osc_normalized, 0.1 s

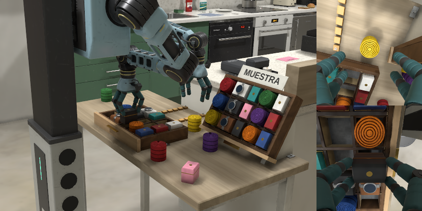R 237 110 109, 0 -1 -100, -100 -1 0, 50, tips 19 -33 131, 19 34 131, -19 33 131, -19 -33 131. L 495 15 151, 0 1 -100, 27 -96 -1, 75, tips 18 45 131, 19 -46 131, -19 -46 131, -19 45 131. Base. Camera -555 -1282 662, 53 79 -32, 83 -55 1

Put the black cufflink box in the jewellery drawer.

[0.001, -0.002, -0.057, 0.000, 0.000, 0.000, 0.37, 0.000, 0.000, 0.000, 0.000, 0.000, 0.000, 0.000, 0.000, 0.000, 0.000, 0.000, 0.000, 0.000, 0.000, 0.000, 0.000, 0.000, 0.000, -0.33, 0.000, 0.000, 0.000, 0.000, 0.000, 0.000, 0.000, 0.000, 0.000, 0.000, 0.000, 0.000, 0.000, 0.000, 0.000]
